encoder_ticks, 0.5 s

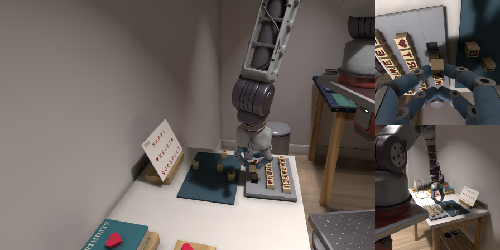R joints -32 55 104 -21 42 72, 610 192 75, -15 -38 -91, 93 -36 0, 13, tips 18 -14 146, 18 15 146, -18 6 144, -18 -6 144. Torso joints 553. Base. Camera 800 862 491, 0 -92 -40, -100 3 -6
1681,2676,3236,1803,2528,2870,13,18,-14,146,18,15,146,-18,6,144,-18,-6,144,553,0,0,2048

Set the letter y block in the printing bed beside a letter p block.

1657,2680,3239,1776,2511,2848,0,18,-4,142,18,1,141,-18,0,141,-18,0,141,553,0,0,2048
